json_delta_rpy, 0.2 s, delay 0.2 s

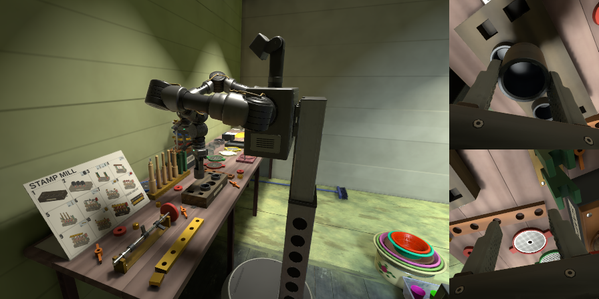R 572 -140 229, 0 -16 -99, 99 -15 2, 54. L 397 69 164, 0 0 -100, 71 -70 0, 53. Base. Camera -98 996 591, 34 -89 -29, -93 -36 1

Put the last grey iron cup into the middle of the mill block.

{"right": {"position": {"x": 16.4, "y": -5.5, "z": -16.5}, "rotation": {"roll": -0.8, "pitch": 0.5, "yaw": 3.1}}, "left": {"position": {"x": -9.9, "y": -18.4, "z": -20.4}, "rotation": {"roll": -0.1, "pitch": 0.4, "yaw": -1.6}, "grip": 0.37}}
